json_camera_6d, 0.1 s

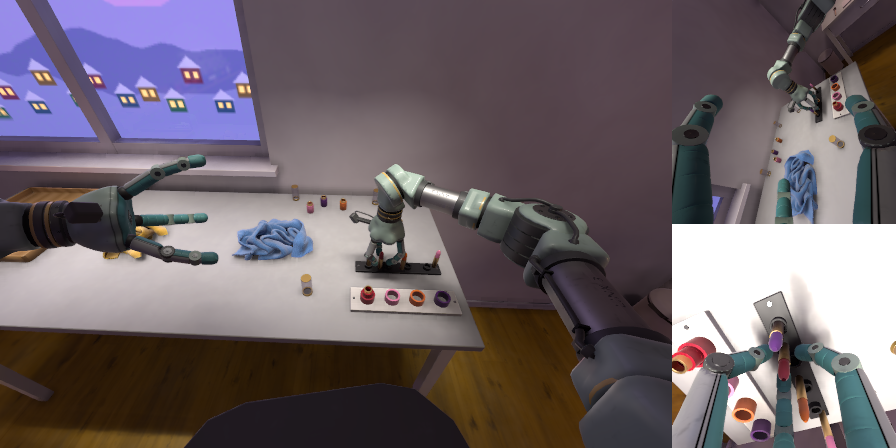R 129 97 726, -1 78 63, 82 -36 45, 29, tips 0 -23 147, 20 11 147, -19 11 147. L -215 -18 408, 86 -11 49, 36 82 -45, 142, tips 0 82 147, 71 -41 147, -71 -41 147. Base. Camera 587, 0 -77 -64
{"right": {"position": [0.129, 0.097, 0.726], "rotation": [-0.576, -0.520, 0.631, 0.818, -0.357, 0.452], "gripper": 0.029, "thumb": [0.000, -0.023, 0.147], "index": [0.020, 0.011, 0.147], "middle": [-0.019, 0.011, 0.147]}, "left": {"position": [-0.215, -0.018, 0.408], "rotation": [0.355, -0.564, -0.746, 0.360, 0.818, -0.448], "gripper": 0.142, "thumb": [0.000, 0.082, 0.147], "index": [0.071, -0.041, 0.147], "middle": [-0.071, -0.041, 0.147]}, "base": [0.000, 0.000, 0.000]}

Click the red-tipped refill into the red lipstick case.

{"right": {"position": [0.130, 0.097, 0.726], "rotation": [-0.576, -0.521, 0.631, 0.818, -0.357, 0.452], "gripper": 0.030, "thumb": [0.000, -0.023, 0.147], "index": [0.020, 0.012, 0.147], "middle": [-0.019, 0.011, 0.147]}, "left": {"position": [-0.215, -0.018, 0.408], "rotation": [0.354, -0.565, -0.745, 0.361, 0.818, -0.449], "gripper": 0.142, "thumb": [0.000, 0.082, 0.147], "index": [0.071, -0.041, 0.147], "middle": [-0.071, -0.041, 0.147]}, "base": [0.000, 0.000, 0.000]}
